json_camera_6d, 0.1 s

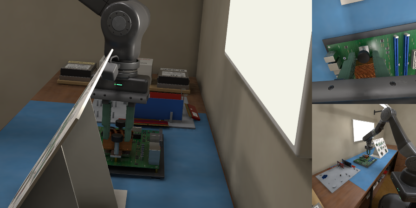R -78 59 1041, -8 96 26, -99 -10 8, 32. Base. Camera 1171, 7 -96 -26
{"arm": {"position": [-0.078, 0.059, 1.041], "rotation": [-0.100, 0.251, -0.963, -0.992, -0.104, 0.076], "gripper": 0.032}, "base": [0.000, 0.000, 0.000]}

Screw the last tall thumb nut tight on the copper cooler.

{"arm": {"position": [-0.078, 0.060, 1.042], "rotation": [0.355, 0.269, -0.895, -0.931, 0.017, -0.364], "gripper": 0.032}, "base": [0.000, 0.000, 0.000]}
